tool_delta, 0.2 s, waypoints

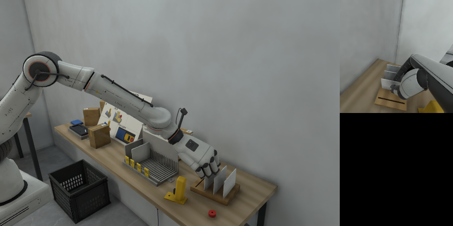R 146 551 834, 35 88 32, 71 -3 -70, 3, tips 21 48 176, 22 84 179, 9 62 106, -14 57 94, -30 56 84. Base. Camera 643, -1 35 94, 100 3 0

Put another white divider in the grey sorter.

R500500500500500500497t500504500i501494500m500500499r500500500l500500500
